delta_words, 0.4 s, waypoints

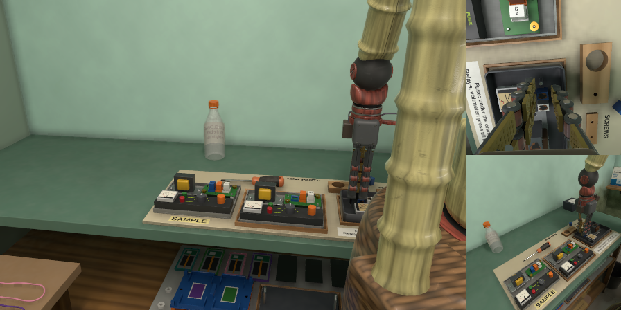R 293 435 868, 0 100 0, 21 0 98, 22. Base. Camera 1375, 0 37 93, 100 1 0

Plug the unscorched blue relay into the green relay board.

R right 20 up 36 away 34 cw 40 open 3 B500500500
